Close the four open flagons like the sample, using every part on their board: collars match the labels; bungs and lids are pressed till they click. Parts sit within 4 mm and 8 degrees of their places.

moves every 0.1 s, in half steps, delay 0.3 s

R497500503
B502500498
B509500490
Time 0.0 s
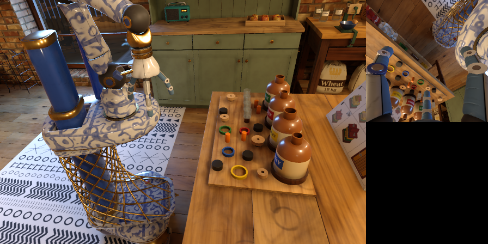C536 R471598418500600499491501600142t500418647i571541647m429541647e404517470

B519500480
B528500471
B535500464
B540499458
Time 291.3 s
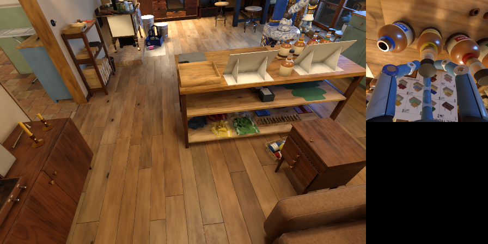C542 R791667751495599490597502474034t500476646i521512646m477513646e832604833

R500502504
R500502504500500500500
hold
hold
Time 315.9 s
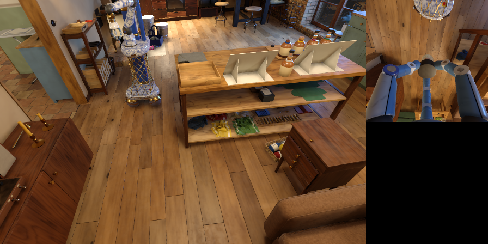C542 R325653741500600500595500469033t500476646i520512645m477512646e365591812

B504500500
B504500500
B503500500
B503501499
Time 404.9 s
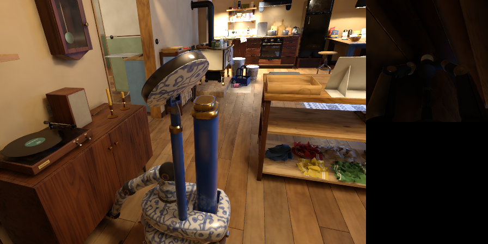C524 R301824551409529529512452587033t500476646i520512645m477512647e399736521

R498496501501500502500t499515493i482490490m521489489
R498494501
R498492501500500504500
R498490501501500506500
R500488500503500507500
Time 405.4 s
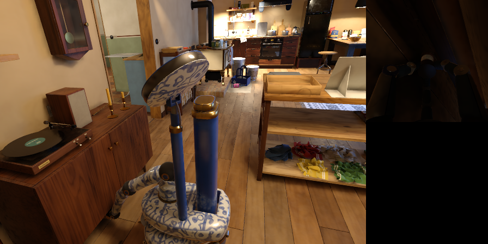C524 R301824551408528529512452587033t500476646i520513645m477512646e399736521

R500486500503500507500
R502486499502500508500
R506488499502502508500
R512490497502502508500
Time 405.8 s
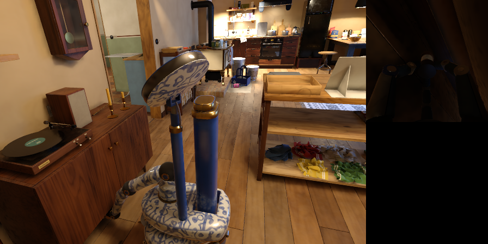C524 R301821551407523529514451586033t500476646i520513645m477512646e399736521

R515492495504500509500
R519492493504500509500
R523494493503500507500
R527494492502500508500
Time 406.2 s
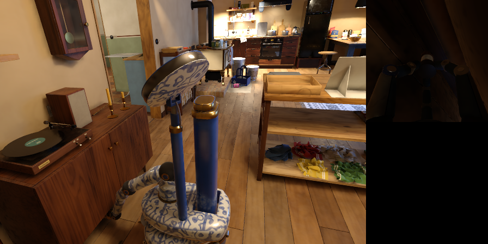C524 R303819550406517530518450585033t500476646i520513645m477512646e399736521

R529494491502500508500
R528494489503500507500
R527496492503500505500
R525498493501500506500
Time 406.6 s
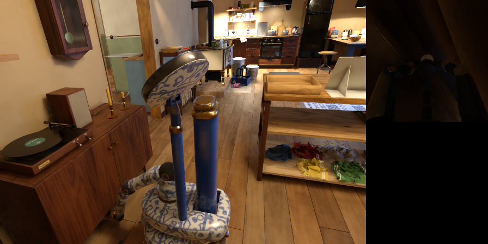C524 R309817549405511530521450584033t500476646i520513645m477512646e398734521

R522496494501500506500
R517498494502500504500
R512496497502500504500
hold
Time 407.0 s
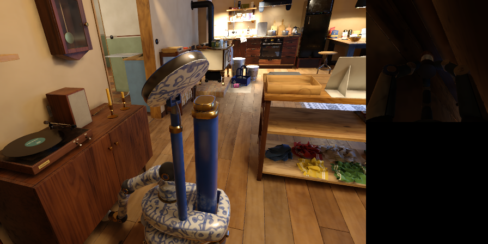C524 R314817547405508530522450584033t500476646i520513645m477512646e398734521

R502500499
hold
hold
hold
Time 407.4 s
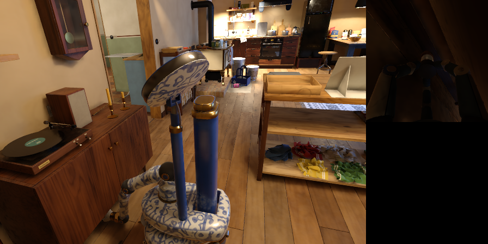C524 R315816547405506530523450583033t500476646i520513645m477512646e398734521

B498500500
B490500500
R500498500 B478500500
B467500501
B458500501
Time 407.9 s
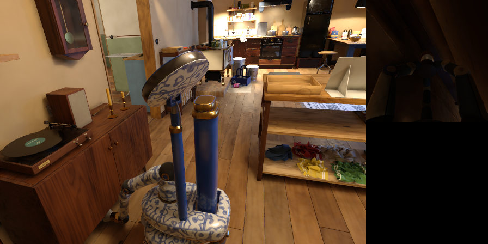C524 R317816546405506530523450583033t500476646i520513645m477512646e400734521

B449500501
B441500500
B436500500
B433500501
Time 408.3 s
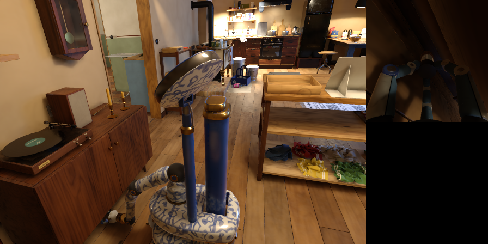C524 R333816541405506530523450584033t500476646i520513645m477512646e416734516

B432500501
B432500501
B435500501
B441500501
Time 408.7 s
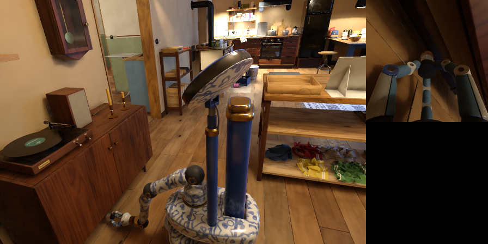C524 R360816533405506530523450584033t500476646i520513645m477512646e442734508

B448500501
Ri482489491m521490490 B456500501
B466500500
B478500500
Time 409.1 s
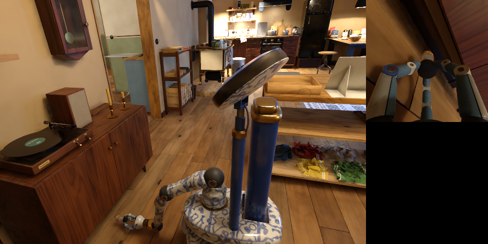C524 R386816525405506529522450584033t500476646i520513645m477512646e466734501

B490500500
hold
hold
hold
